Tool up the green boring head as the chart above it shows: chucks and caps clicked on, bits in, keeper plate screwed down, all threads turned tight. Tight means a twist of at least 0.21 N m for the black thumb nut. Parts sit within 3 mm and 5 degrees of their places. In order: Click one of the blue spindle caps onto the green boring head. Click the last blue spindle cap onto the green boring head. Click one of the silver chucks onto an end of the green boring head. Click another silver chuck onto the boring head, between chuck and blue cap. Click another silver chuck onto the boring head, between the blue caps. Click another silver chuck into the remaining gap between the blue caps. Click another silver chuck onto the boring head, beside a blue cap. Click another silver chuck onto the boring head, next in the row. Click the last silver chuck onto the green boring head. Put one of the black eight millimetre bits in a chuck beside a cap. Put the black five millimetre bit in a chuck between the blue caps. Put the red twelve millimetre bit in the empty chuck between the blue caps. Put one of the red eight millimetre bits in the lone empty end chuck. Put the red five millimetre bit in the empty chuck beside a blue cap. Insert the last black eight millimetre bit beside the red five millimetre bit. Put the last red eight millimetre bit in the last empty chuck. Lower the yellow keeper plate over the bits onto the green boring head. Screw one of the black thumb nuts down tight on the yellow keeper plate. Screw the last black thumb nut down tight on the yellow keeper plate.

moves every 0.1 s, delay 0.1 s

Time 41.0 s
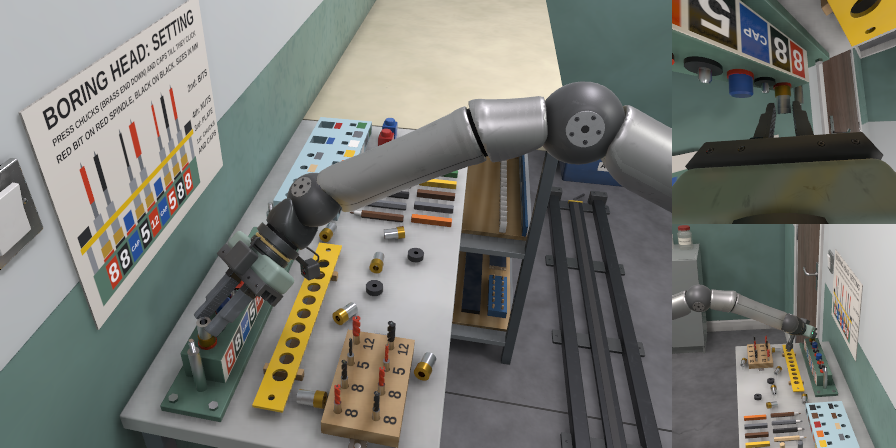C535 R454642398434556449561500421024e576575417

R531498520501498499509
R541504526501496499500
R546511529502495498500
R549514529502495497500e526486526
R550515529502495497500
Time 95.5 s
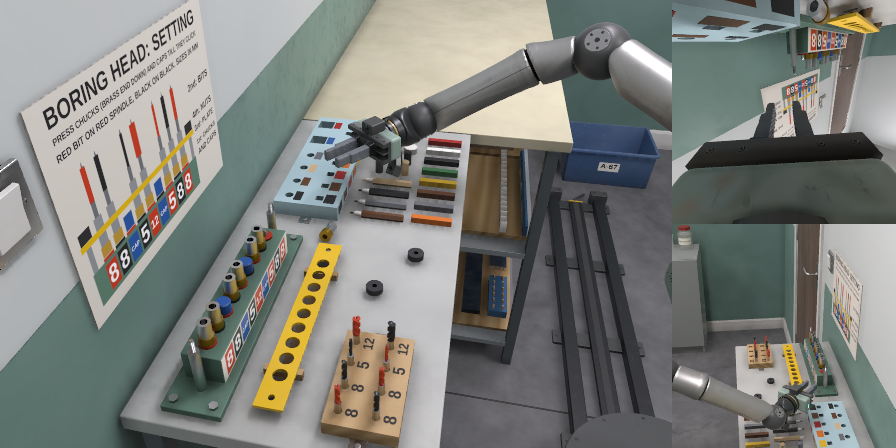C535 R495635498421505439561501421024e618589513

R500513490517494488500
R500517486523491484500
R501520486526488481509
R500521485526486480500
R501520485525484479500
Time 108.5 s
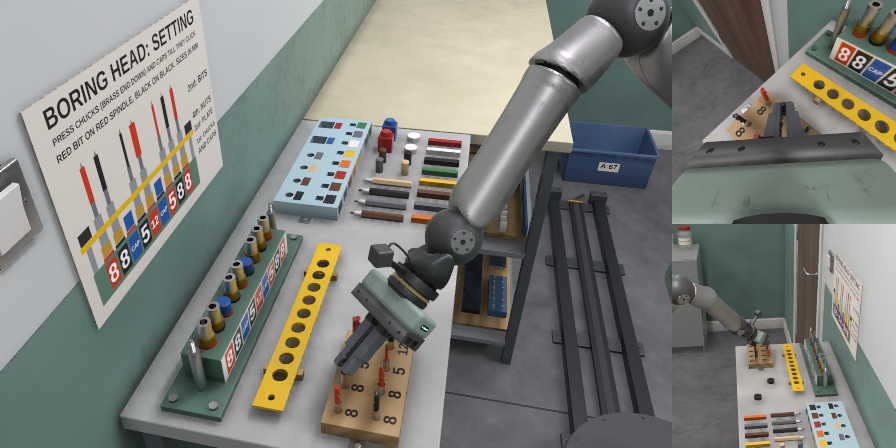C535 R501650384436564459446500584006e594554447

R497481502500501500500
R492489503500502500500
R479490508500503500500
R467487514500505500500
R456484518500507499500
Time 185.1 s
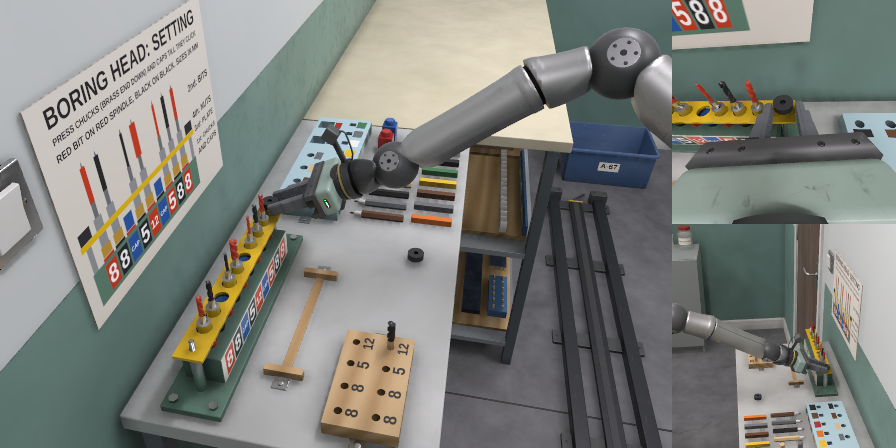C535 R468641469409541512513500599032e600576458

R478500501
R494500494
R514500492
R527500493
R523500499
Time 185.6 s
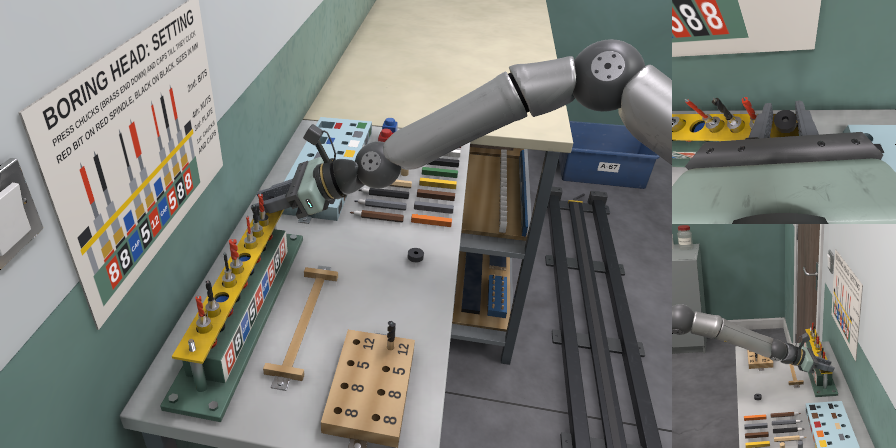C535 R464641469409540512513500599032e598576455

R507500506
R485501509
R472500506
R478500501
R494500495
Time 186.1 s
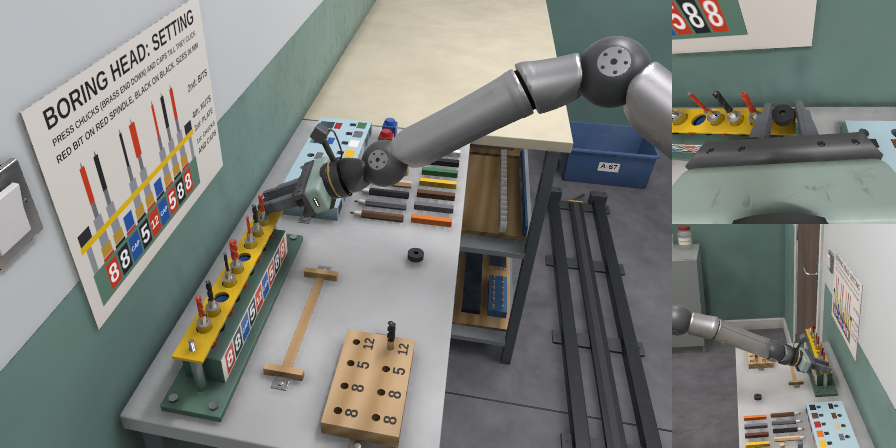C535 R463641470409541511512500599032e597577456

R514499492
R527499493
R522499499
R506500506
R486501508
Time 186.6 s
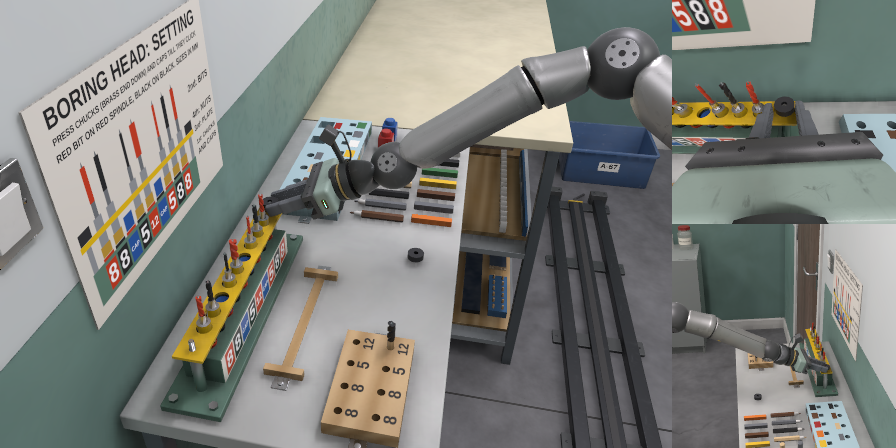C535 R469640468409540512513500599032e601573457

R473501507
R478500501
R494500494
R514499492
R527500493
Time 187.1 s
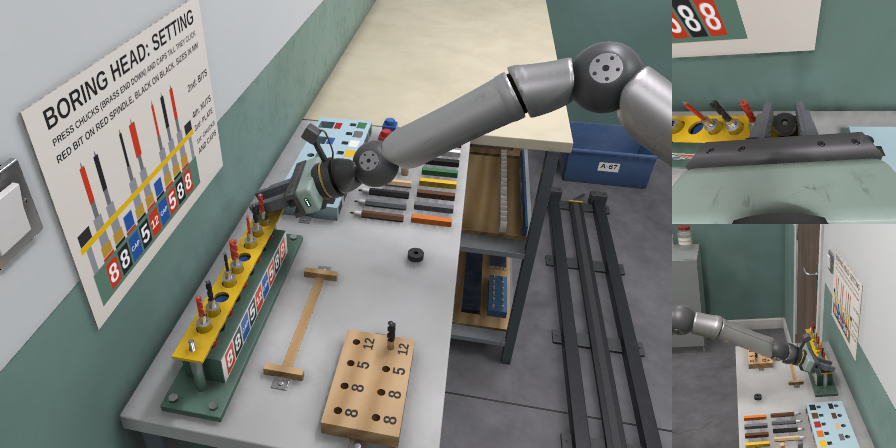C535 R462641469409540512513500599032e597576455

R522500499
R506500506
R486501509
R473500506
R478500501
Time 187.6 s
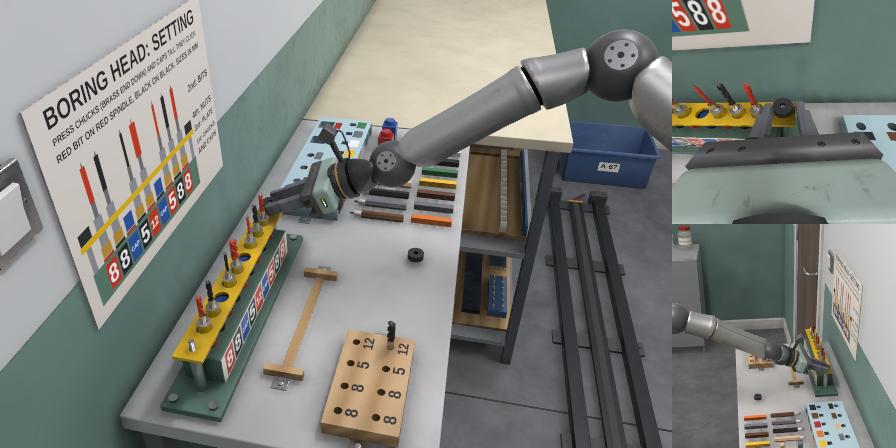C535 R467641469409541511512500599032e600575457

R494500495
R514499492
R527500494e521486511
R522500498e518493512
R507500505
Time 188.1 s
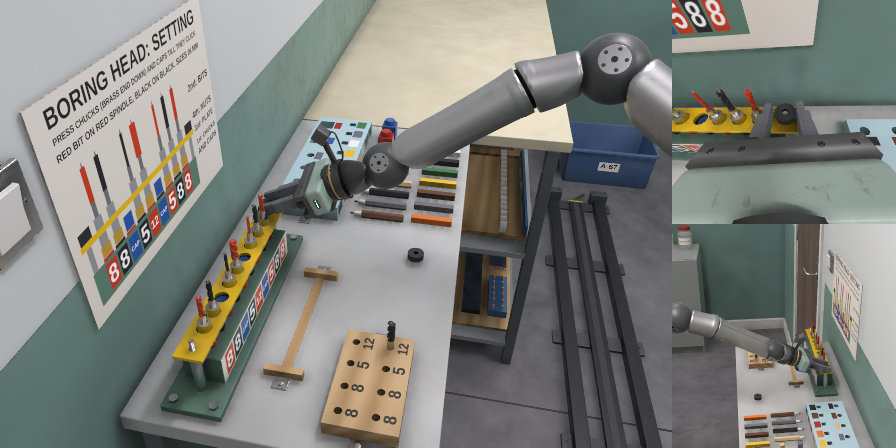C535 R467641469409540512513500599032e600574457

R486501508
R473499506
R478500500
R494500495
R514500492
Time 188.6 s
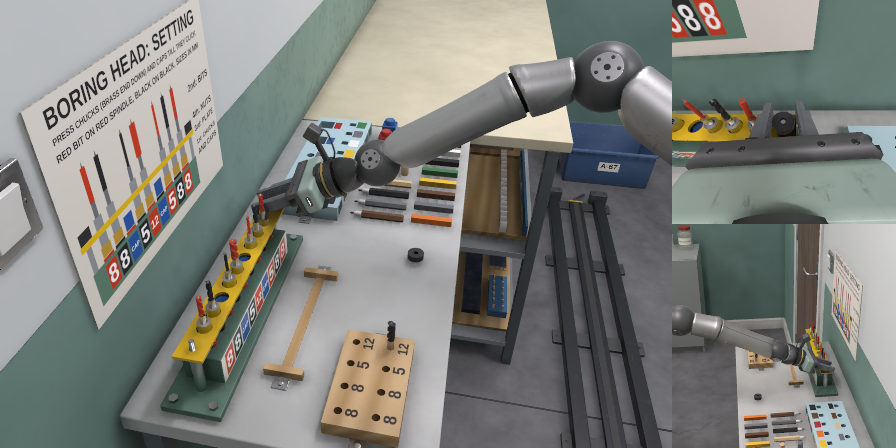C535 R462641470409541512513500599032e596578455

R527500494
R522500498
R509500505
R502501507
hold
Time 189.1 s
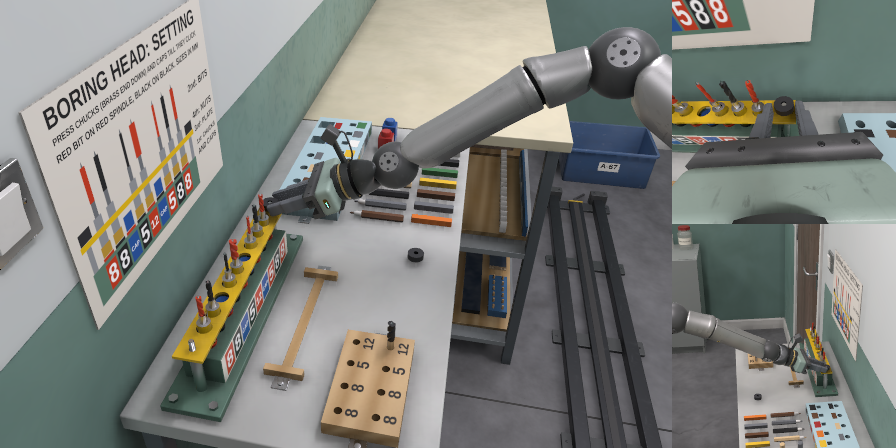C535 R469641469409540512513500599032e602574458

hold
R484499504
R471499505
R477501501
R494501495
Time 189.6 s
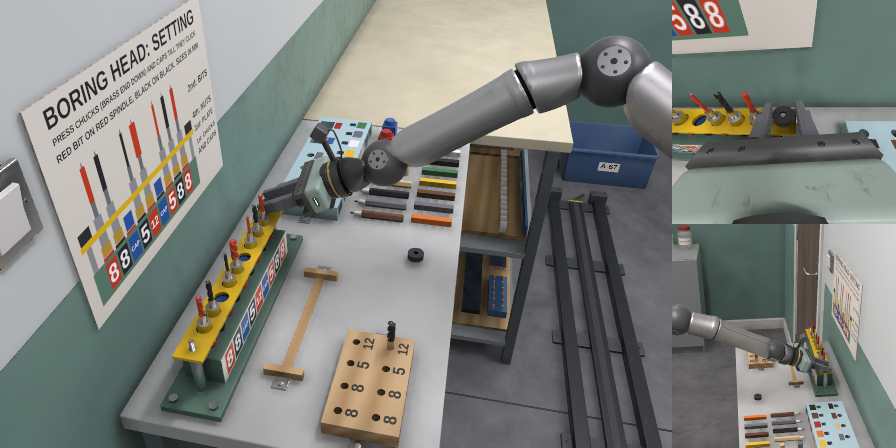C535 R462641470409541512513500599032e596578455

R514499491
R527499494
R523499499
R506500505
R486501508
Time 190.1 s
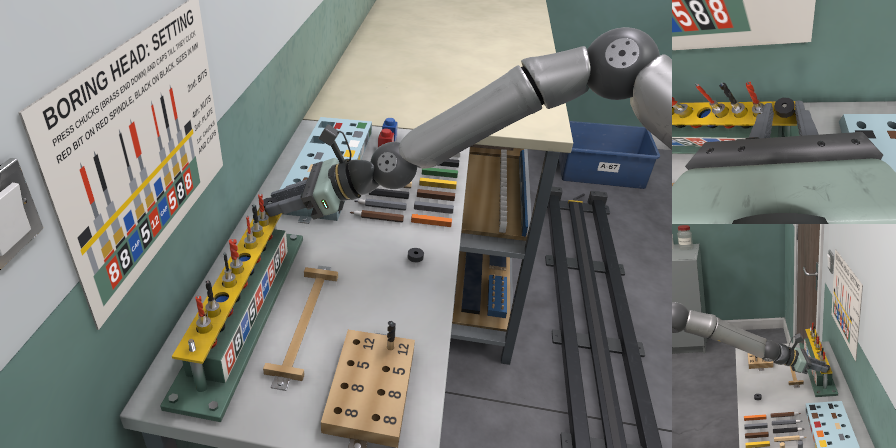C535 R469641469409540512513500599032e602574458

R473500506
R478500501
R494500494
R514500491
R527500493
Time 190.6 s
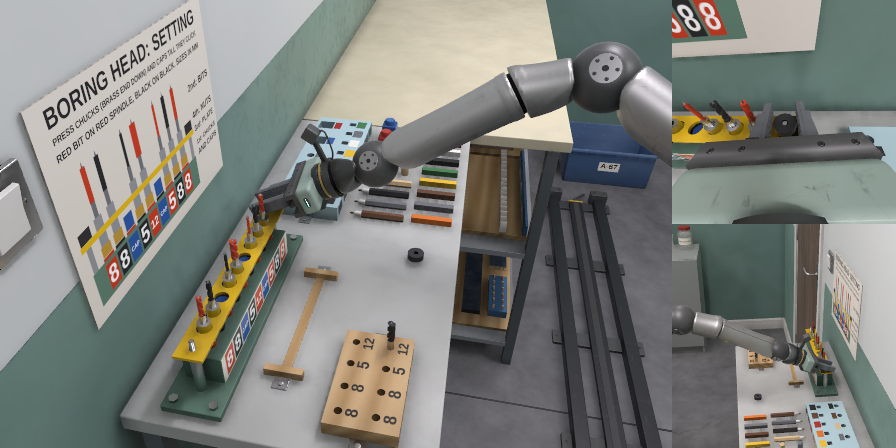C535 R462641469409541512513500599032e596577454

R522500499
R507499506
R486501509
R473500506
R478500501
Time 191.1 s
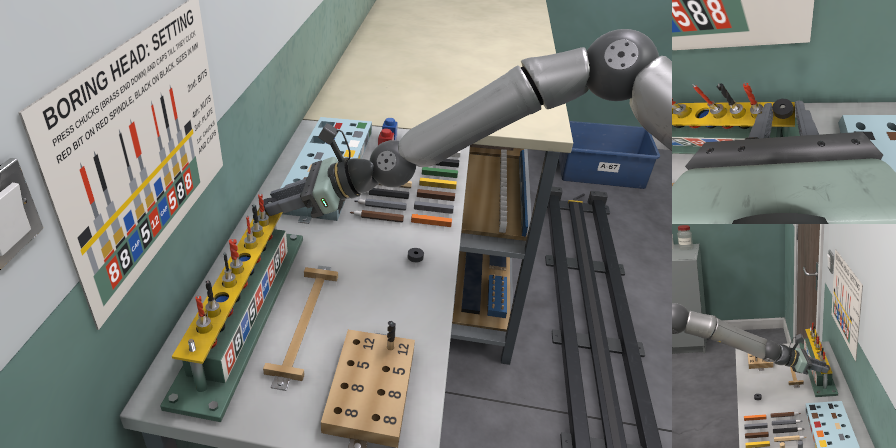C535 R467641469409541511512500599032e600575457

R494500495
R514499492
R527500494
R522500498
R506500505
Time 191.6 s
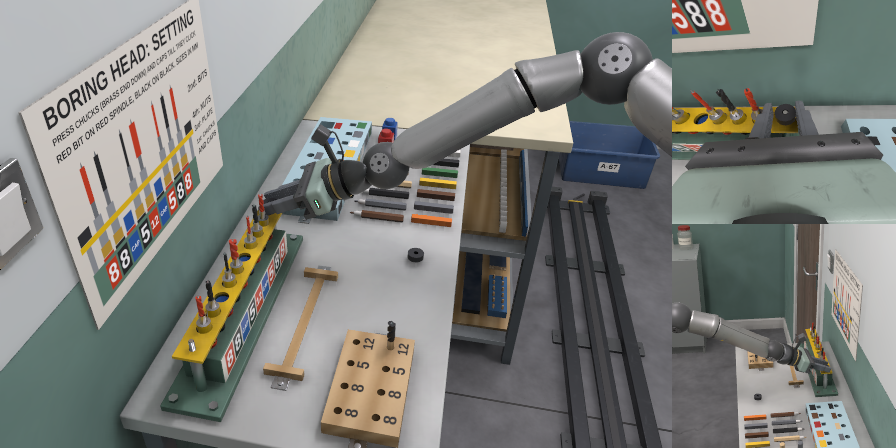C535 R467641469409540512513500599032e600574456

R486500508
R473500506
R478501501
R494501495
R514499491
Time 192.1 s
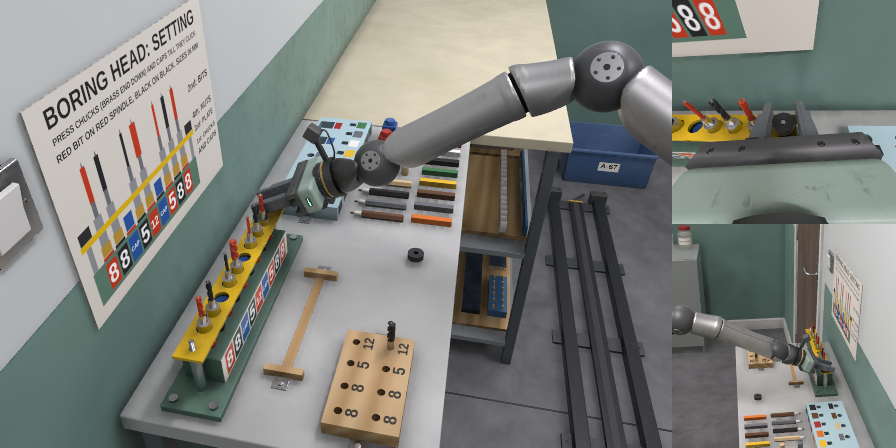C535 R461641470409541512513500599032e596577455

R527499494e521486510
R523499499e519492512
R509500505500499500503
R499502505500492498500
R497501501500485497500
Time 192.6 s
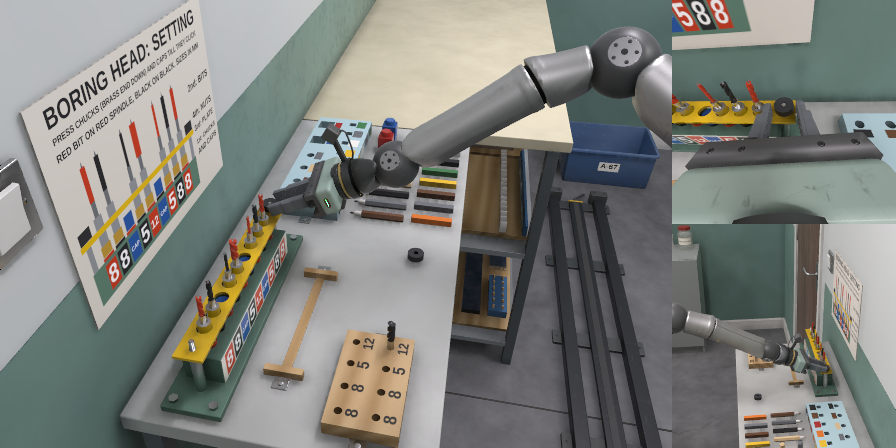C535 R469641469409541510511500599035e603576460

R497499499500481498500
R496500498499480500500
R497500499499481502500
R497500498499483503500
R499500499500489502500
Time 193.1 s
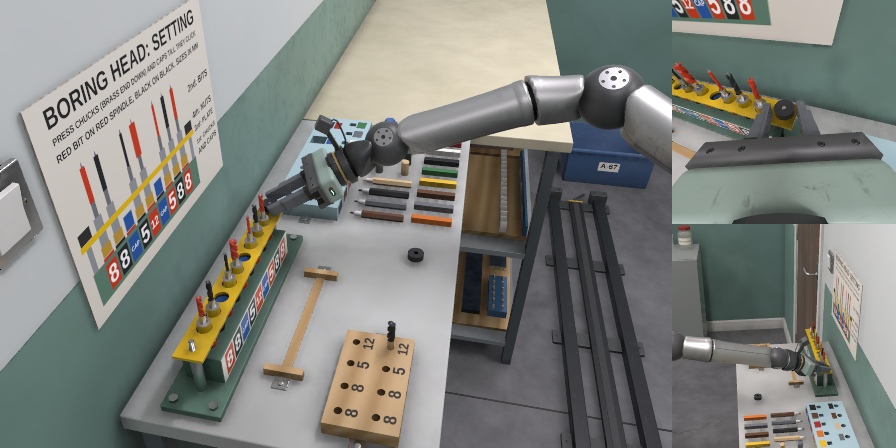C535 R468641468411542481479500598035e607594470

hold
R500499499
hold
R499500500500500500465
hold
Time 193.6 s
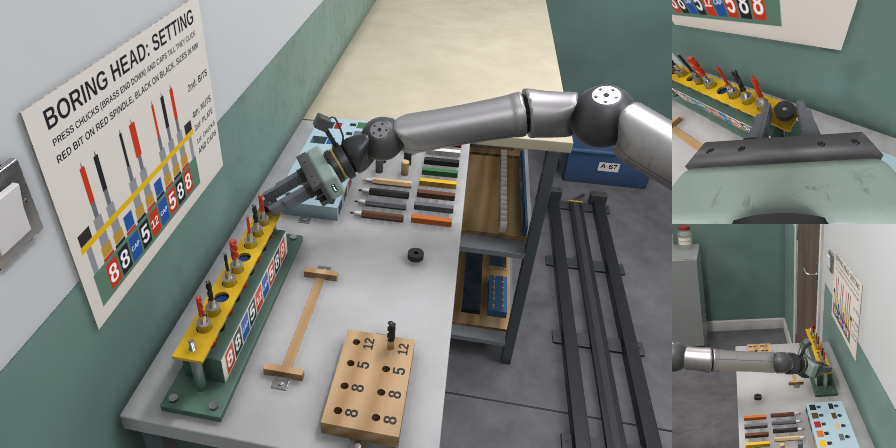C535 R467641468413541473470500595035e607601472

R500500499
hold
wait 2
R500500500500504500500
R500500499500510500500
R499500499500517500500
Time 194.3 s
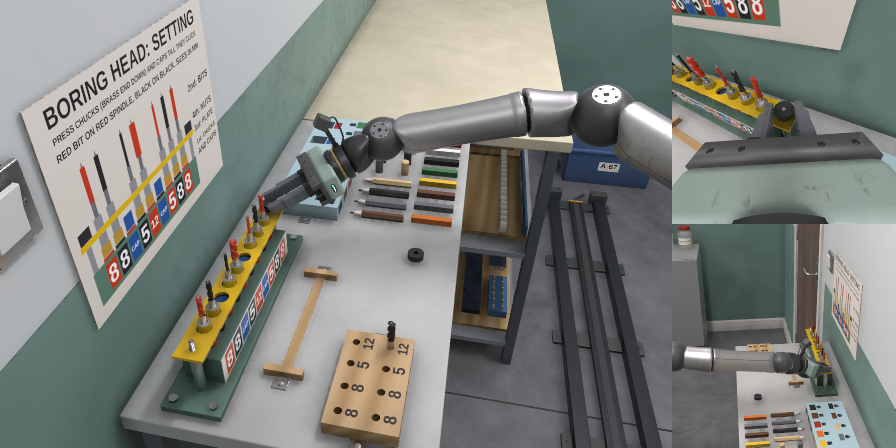C535 R467641468412541476474499597029e607597471

R499501499499522500500
R499501499500525500500
R501501500500525500500
R502500500499519500500
R502500500499512500500
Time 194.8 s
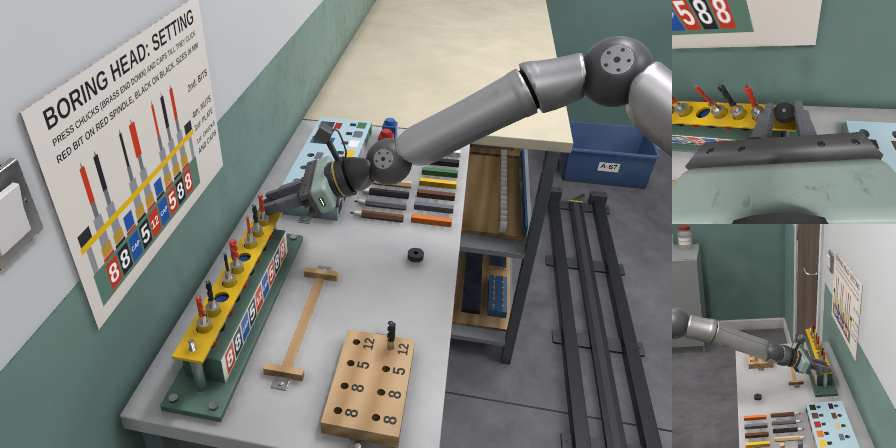C535 R467641469409540511512499599028e600575457

R502500500499506500500
hold
hold
R501500500500503499500
R501500500500506499500
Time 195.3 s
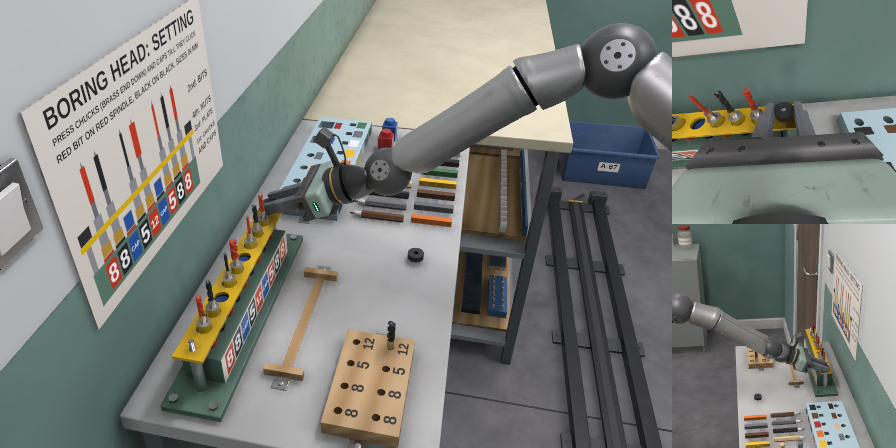C535 R467641469411540521523500597027e595569448

R501500500500510500500
R501500500500513500500e486490473
R501500500500512500500
R501500500500508500500
hold
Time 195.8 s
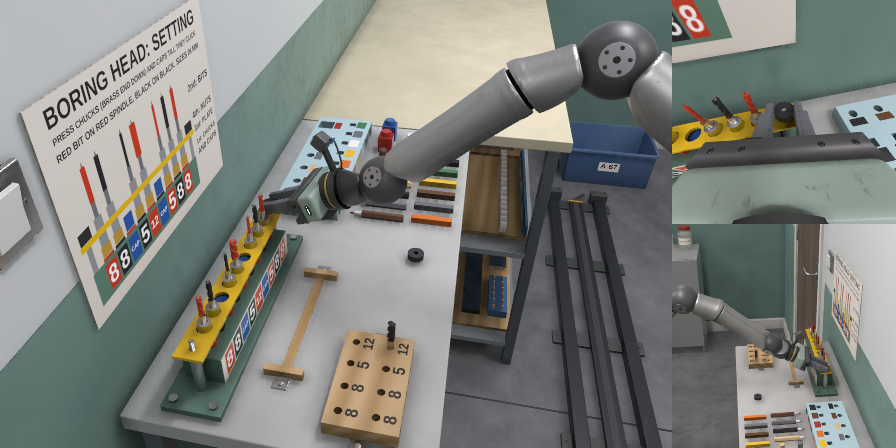C535 R467641469416541535539500592027e590565438

R501499500500503500500
hold
hold
R501499500500502500510
R501499500500502500508
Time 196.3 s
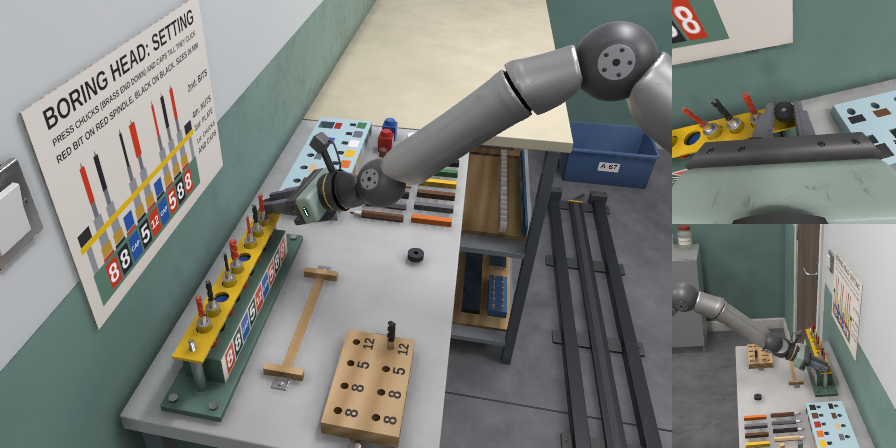C535 R467641469416541537540500592027e590565437

hold
hold
hold
hold
R506497498
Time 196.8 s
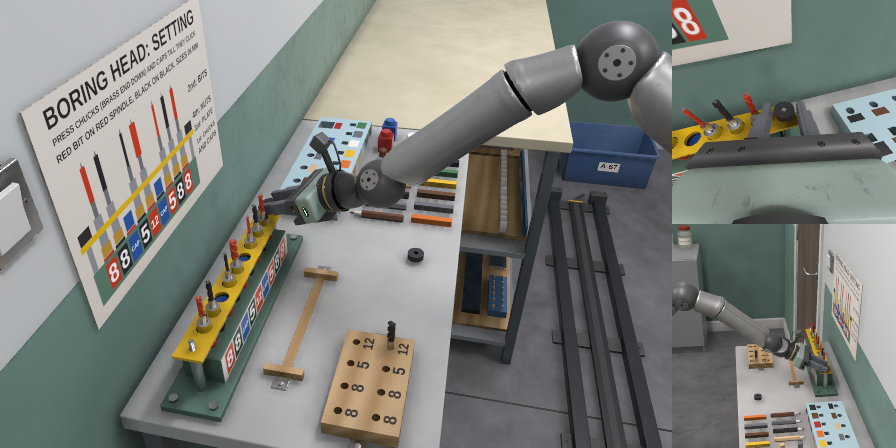C535 R467641469417541538542500591035e589564436

R514494496499499499500
R528495494499498497500
R540500493498498494507
R551507492497497491500
R558513493497495489500
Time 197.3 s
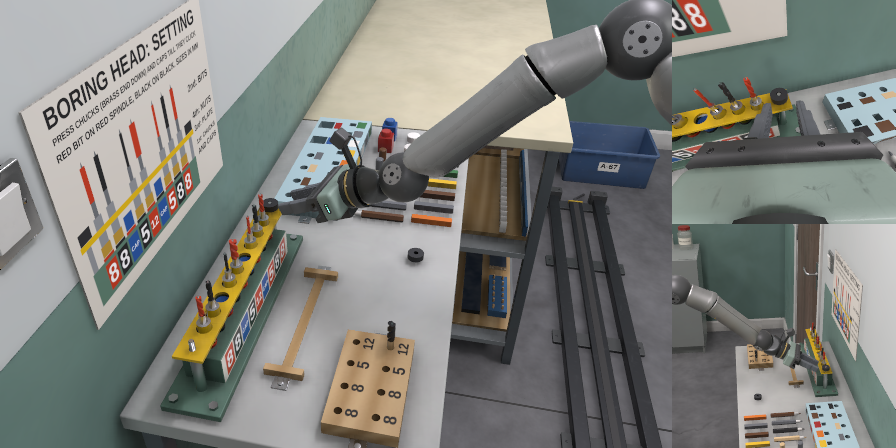C535 R482639466419547535539499592042e600553437

R561516494496495488500
R561517493496495488500
R561517493496494488500
R561517494495494488500
R559516494495494489500
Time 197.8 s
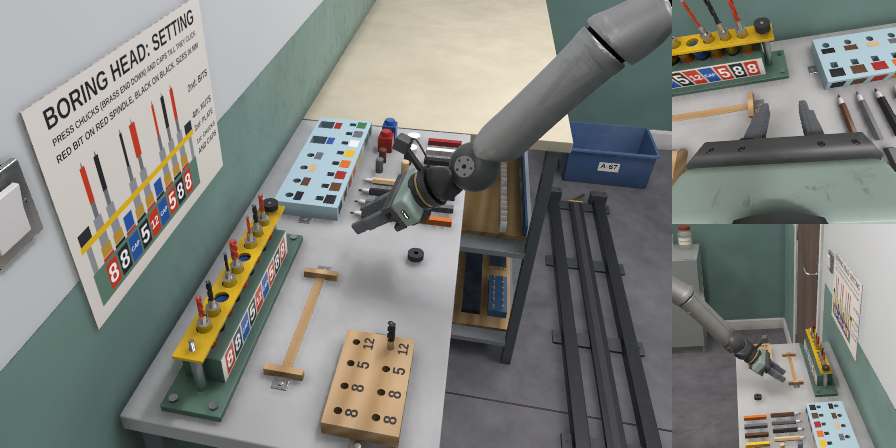C535 R511647463427564525531498595042e615543439

R555516494496494490500
R542514495497495492500
R526512497497497495500
R511509499498499497500
R502507500
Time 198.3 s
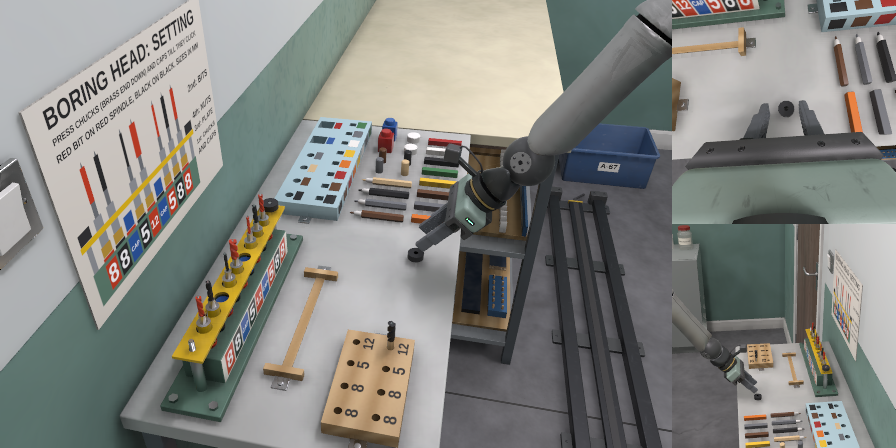C535 R537655461436576514522500598042e629539444

R499504500
hold
hold
hold
R497504501
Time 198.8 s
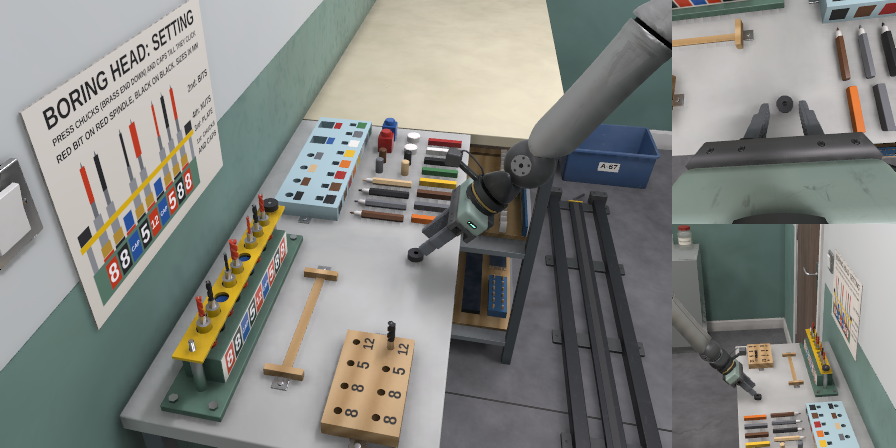C535 R537657461437576514522500598042e629540444

R495510501
R493515502
R492516502
R493513501
R496509501e495508507
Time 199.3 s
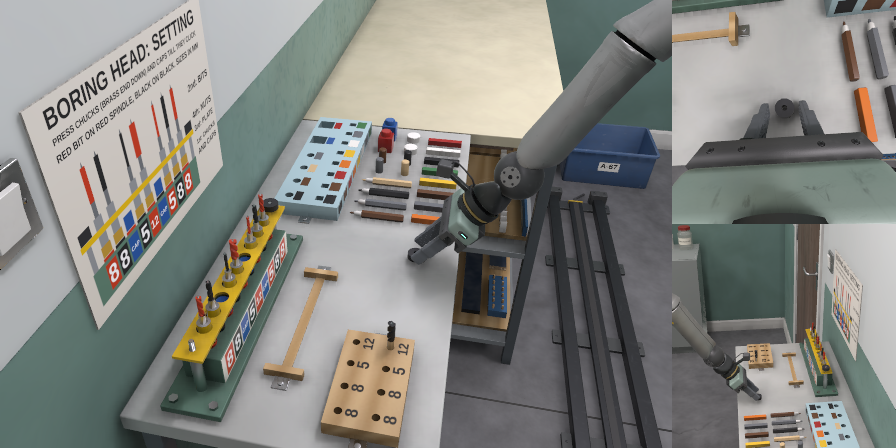C535 R534663461437577514521500598042e624544447

R498504501
hold
hold
R500500500500500500460
R500500500500500500460
R500500500500500500463
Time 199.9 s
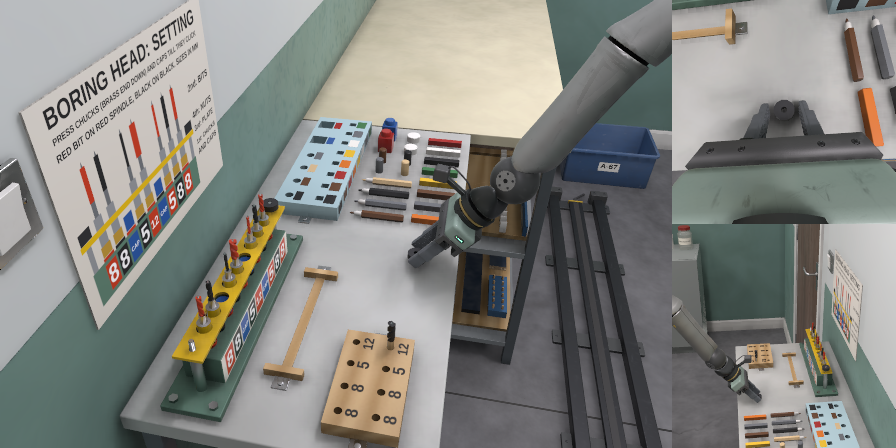C535 R533665462437576514522500598036e623546449

hold
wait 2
R500494500
R499487499
R495480495500499500500
R489477490
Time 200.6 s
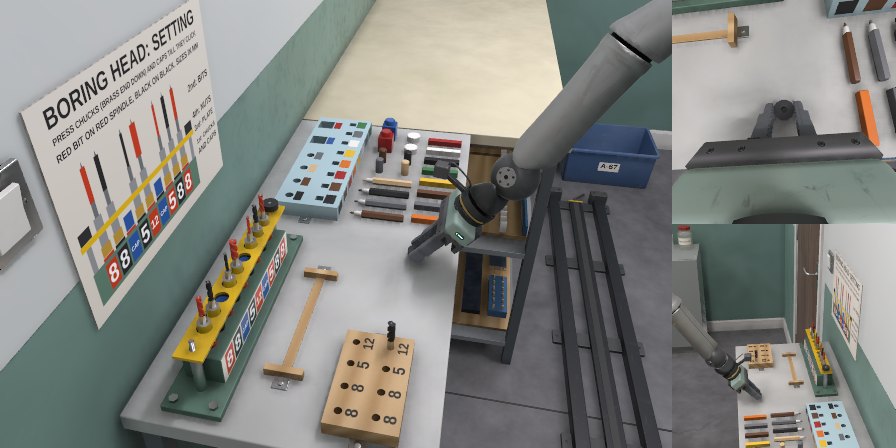C535 R533661461437576514521500598029e624543446

R479476482500499500500
R469477473500498500500
R461476466500498499500
R458475462500498499500
R457474461501498500500
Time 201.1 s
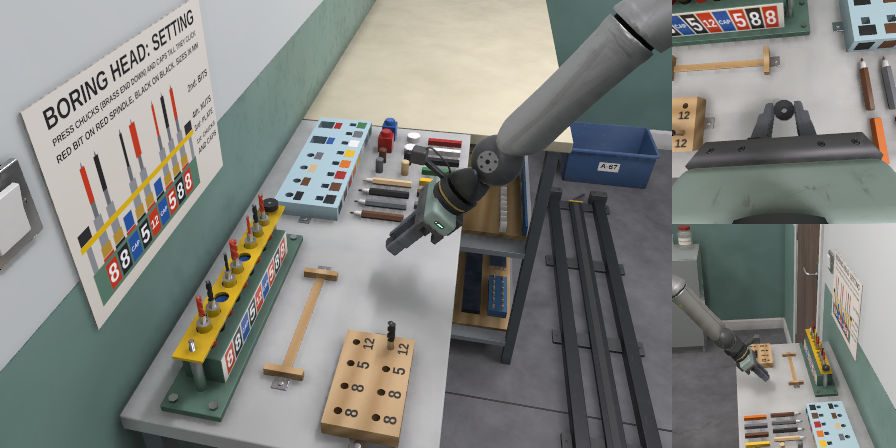C535 R520649450437577512519500598029e617538432

R457475462501498501500
R457477462500497501500
R457478462500497500500
R457480461500497500500
R456483460
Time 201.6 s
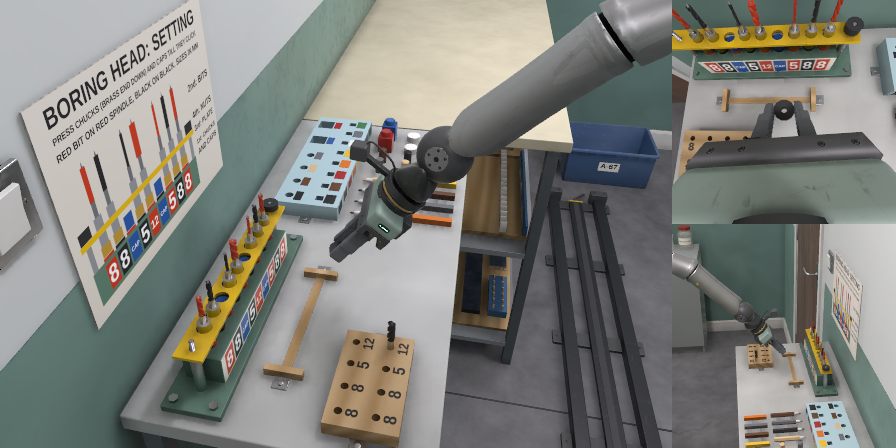C535 R496636429436577509514500599029e604537408

R457485462500498500500
R457487461500497500500
R457489463500497501500
R457490462501497501500
R457491462
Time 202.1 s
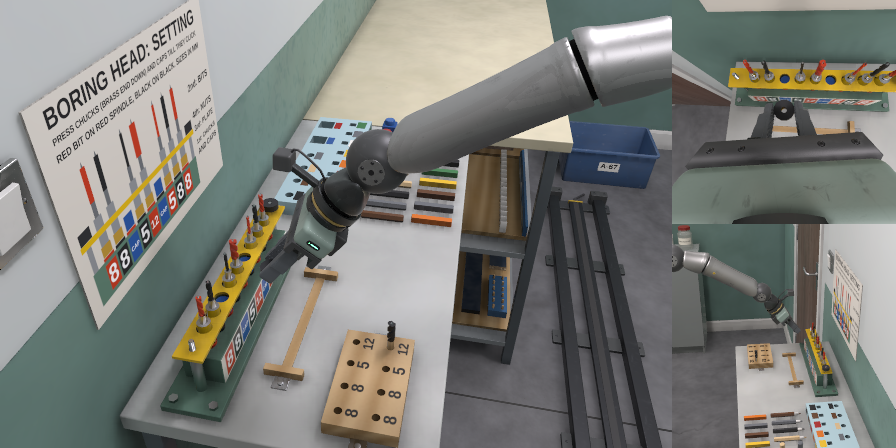C535 R472628407436577506509500600029e591546391

R459494463500498501500
R464502468500497501500
R470510474
R481520484
R491525492
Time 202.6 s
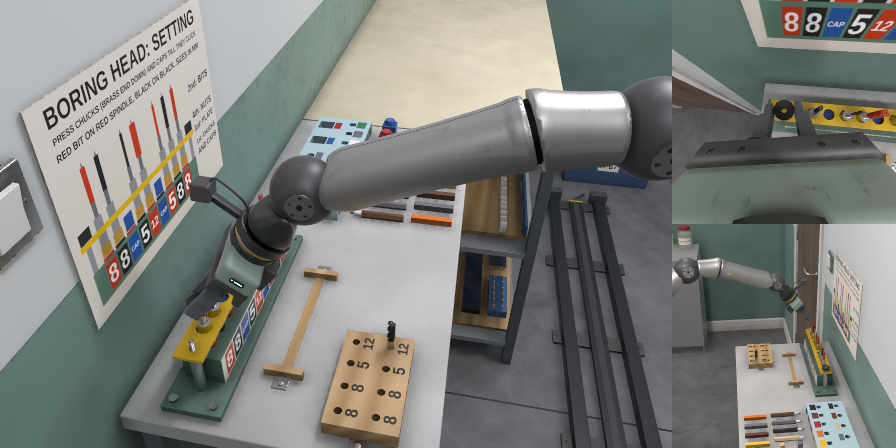C535 R452627389436577504505499600029e578563382

R497519498
R499511499499499500500
R500505500
R500501501500500500500
hold
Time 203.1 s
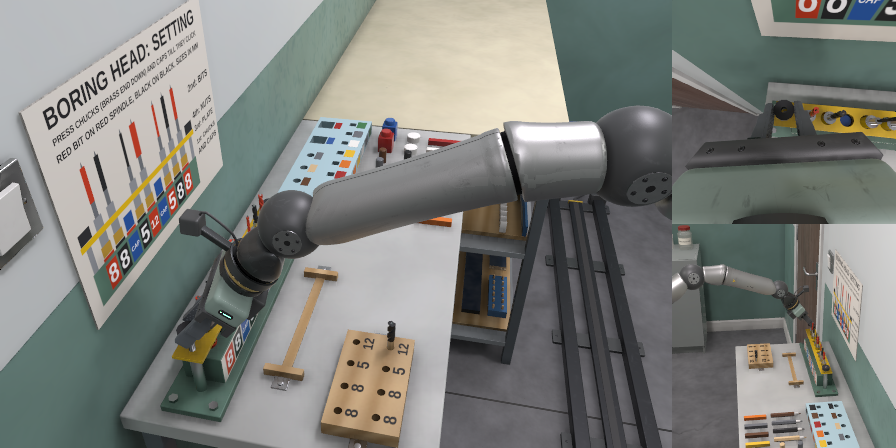C535 R449636387435576503504500600029e575568381

hold
R501501500
R501503500
R500504500
R500505500
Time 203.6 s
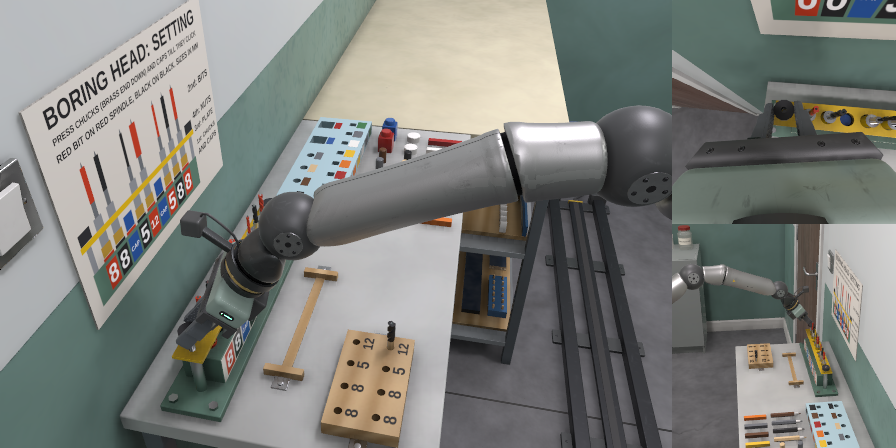C535 R449637387435576503504500600029e574568381

R500506500
R500507500
R500506500
R500505500
hold
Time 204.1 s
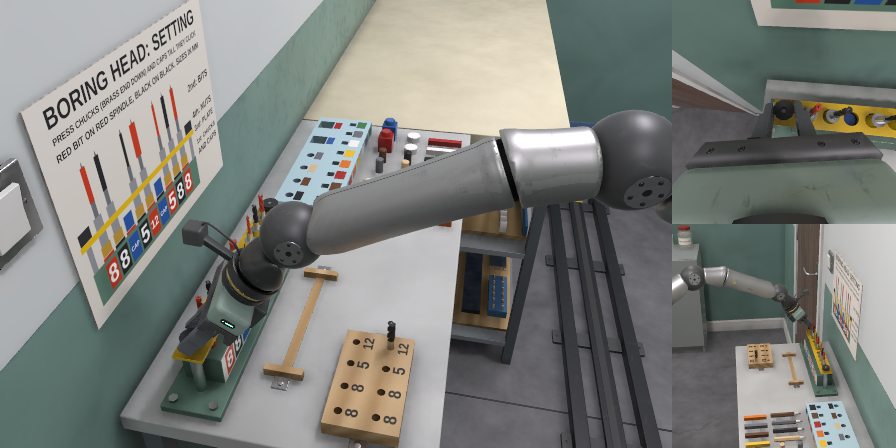C535 R449640387435576503505500600029e574569381

hold
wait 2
R500501500500500500510
R500501500500500500503
R503502501500502503500
R508503503501507508500
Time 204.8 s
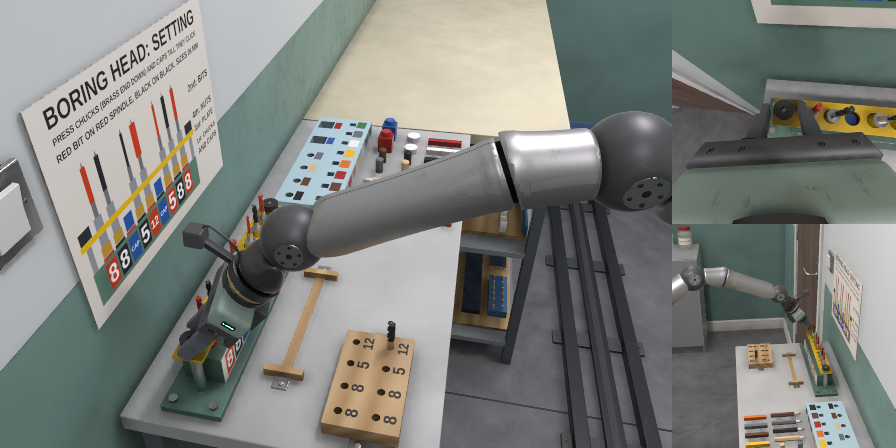C535 R449640387435576503505500600031e574569381

R502502504501508509500
R487501506
R481500504
R488500497
R502500493
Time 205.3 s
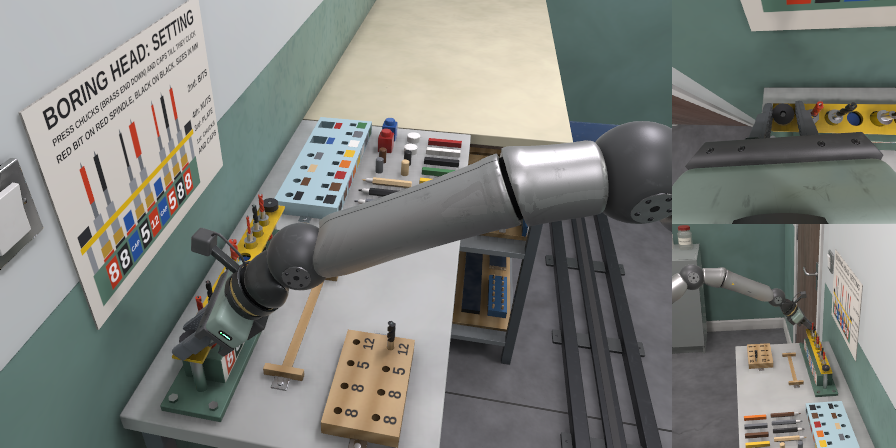C535 R447641387429570509512500599032e574571377

R516500492
R520499497
R513499503
R498500507500500500500
R483500507
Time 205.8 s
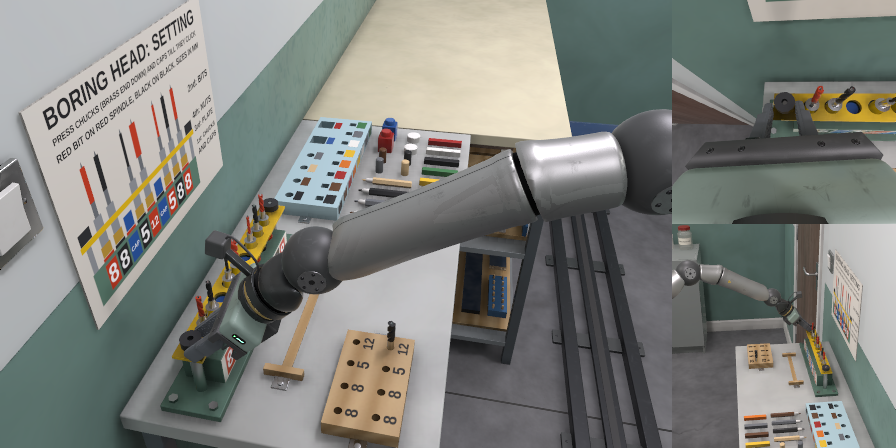C535 R452641387429569509513500599032e577566375

R479500504
R487500497
R502500493
R517500492
R520500497
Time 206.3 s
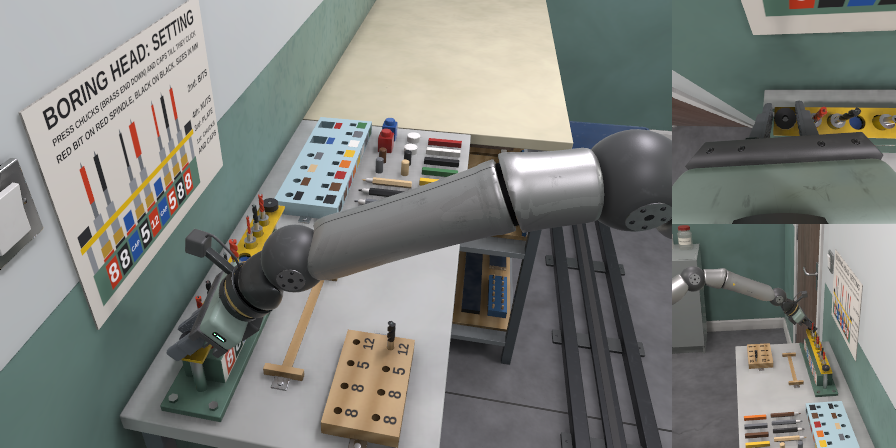C535 R447641387429570510513500599032e575569375

R512500503
R498500508
R483500507
R479500503
R487500497
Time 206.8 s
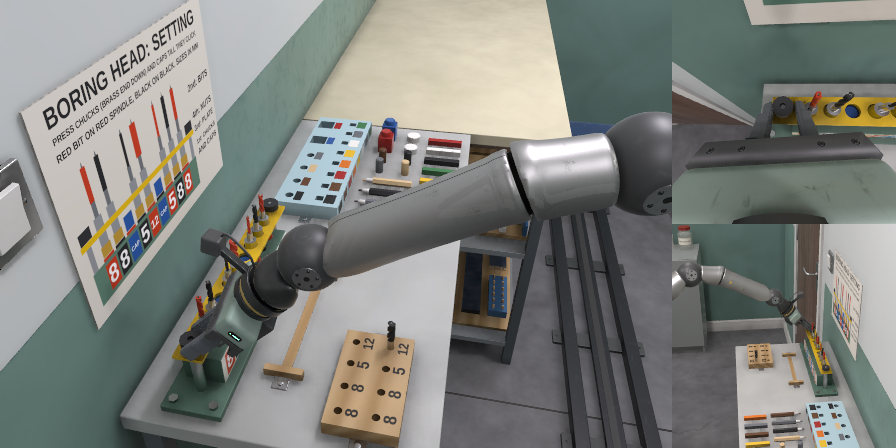C535 R449641387429570509512500599032e575569376

R503500493
R517500493
R521500496
R512500503
R498500507
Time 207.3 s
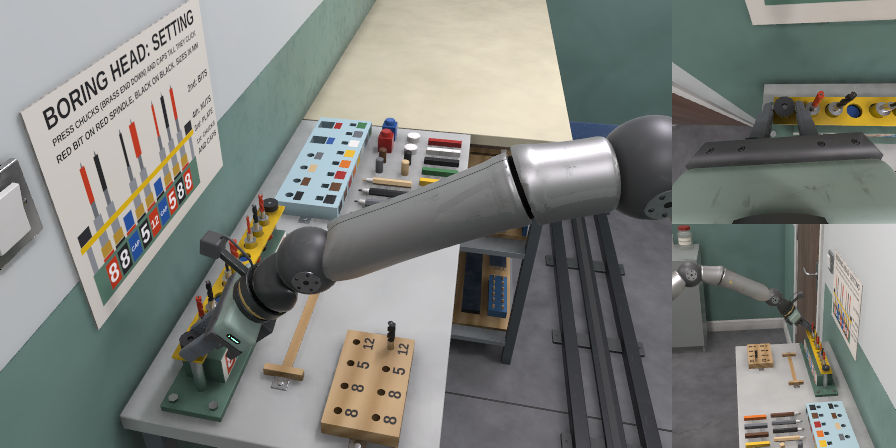C535 R452641386429569509513500599032e577566375

R483500507
R480500503
R488500498
R503500493
R516500492
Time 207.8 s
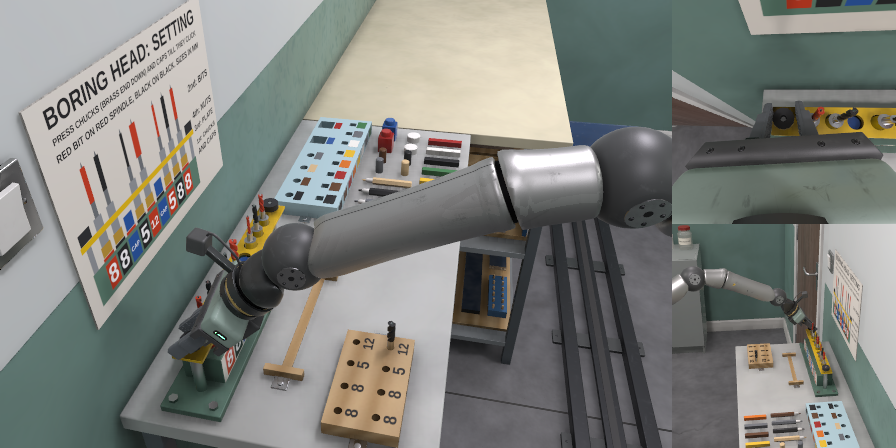C535 R446641387429570509513500599032e573572377

R520500496
R513500503
R498500507
R483500507
R480500504
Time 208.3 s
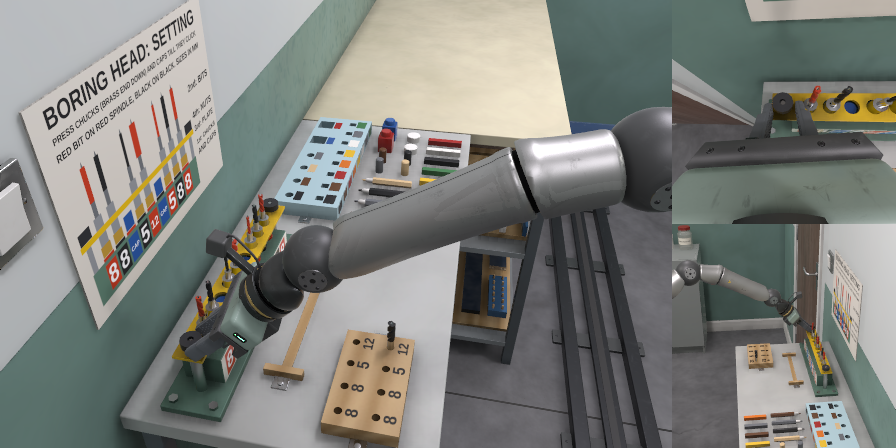C535 R451641387429569509513500599032e576566376

R488500497
R502500493
R517500492
R520500497
R512500503
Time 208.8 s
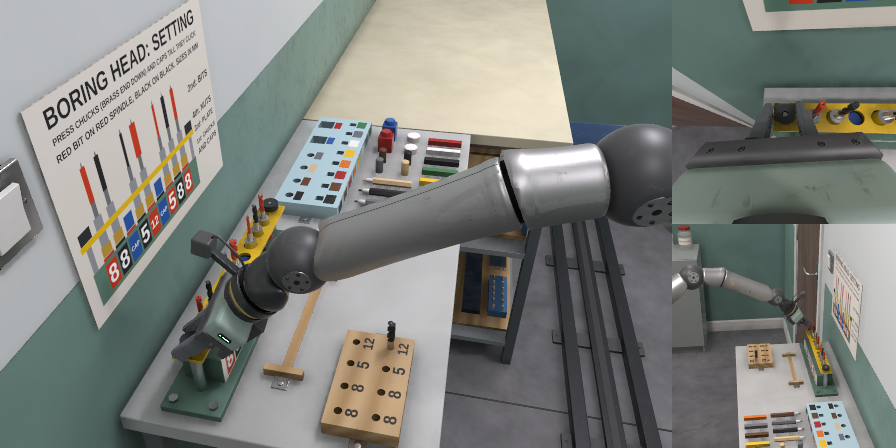C535 R449642387429569510513500599032e575569375

R498500507
R484500507
R480500504
R487500497
R502500493
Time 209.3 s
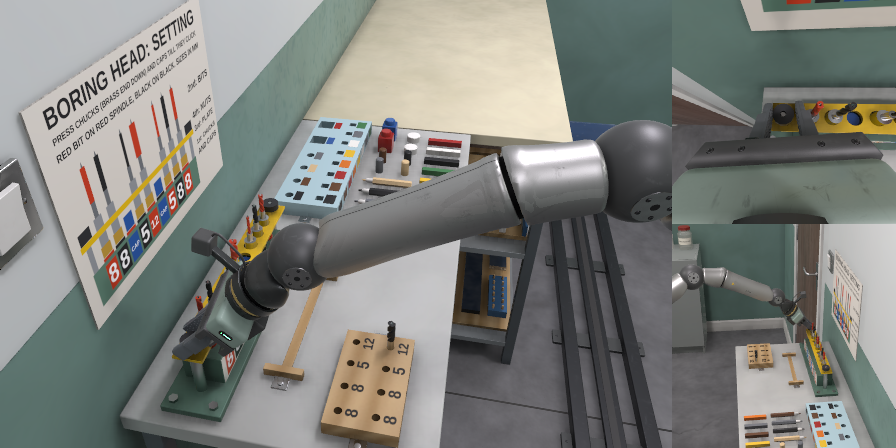C535 R447641387429570509512500599032e574571377

R517500493
R521500496
R512500503
R497500507
R483500508
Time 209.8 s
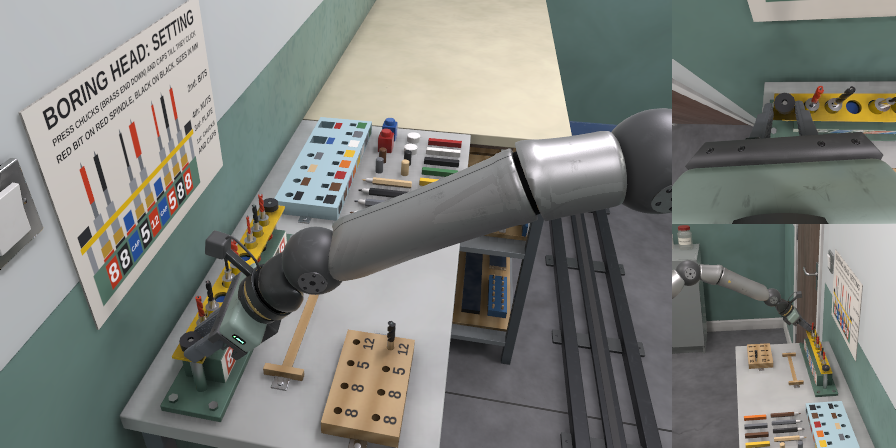C535 R452641386429569509513500599032e577566375

R481500503e489521500
R488500497
R502500492
R517500493
R521500496
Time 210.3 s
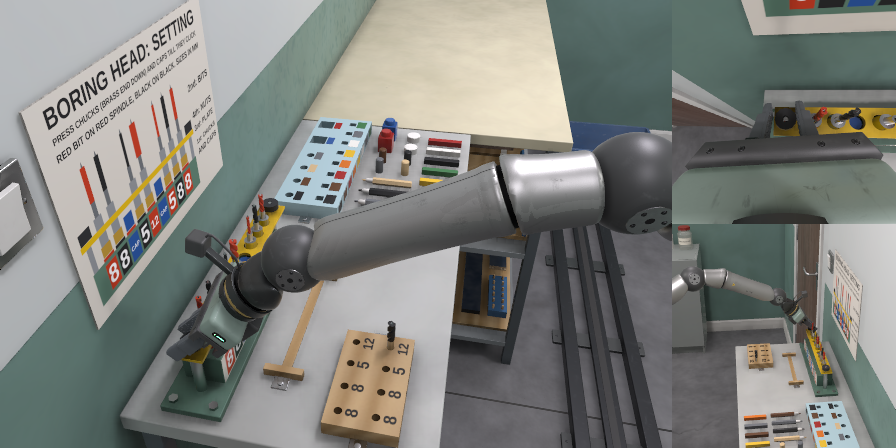C535 R447641387429570510513500599032e575569374

R512500503
R504500506
R501500505
hold
hold
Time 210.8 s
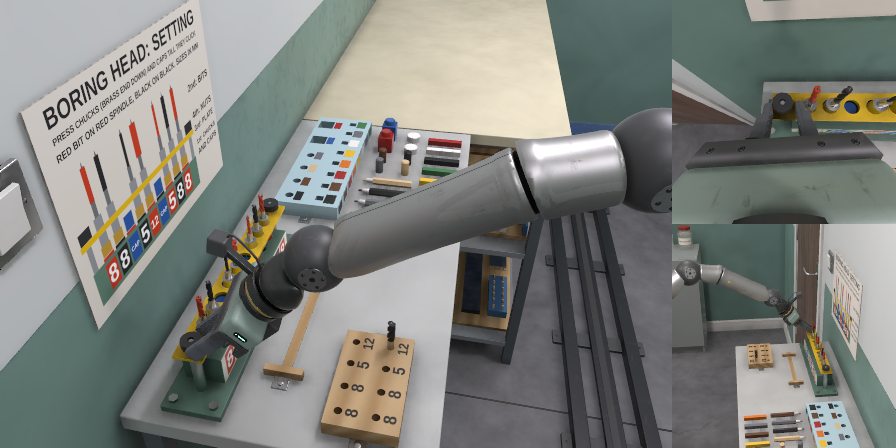C535 R452641387429569509512500599032e577566375

R489500505
R479500505
R482500501
R494500495
R510500492
